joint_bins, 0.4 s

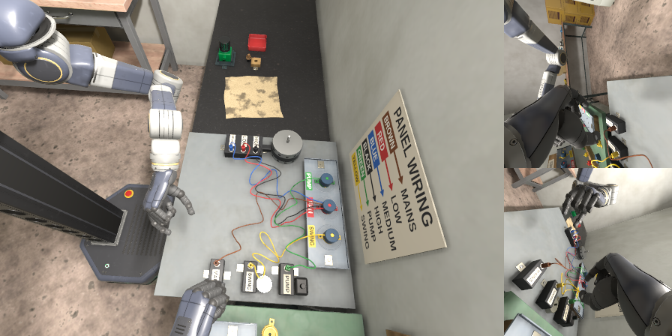R joints 68 61 -63 81 112 -79 -101, 528 -264 174, 53 32 -78, -13 94 30, 10, tips 15 29 124, 15 65 126, 6 43 74, -10 40 66, -21 39 59. L joints 24 51 -69 106 75 -64 -83, 405 -104 154, 53 -48 -70, 68 74 1, 36, tips 14 -12 124, 15 -83 125, 6 -43 73, -10 -41 62, -22 -40 58. Torso joints 483. Base. Camera 577 -251 752, 0 46 -89, 100 5 3

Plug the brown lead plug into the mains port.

128 128 128 128 128 128 128 28 128 128 128 128 128 128 128 128 128 128 128 128 128 128 128 127 144 139 137 144 104 157 99 128 128 128 128 128 128 128 128 128 128 128 130 129 128 129 128 128 128 128
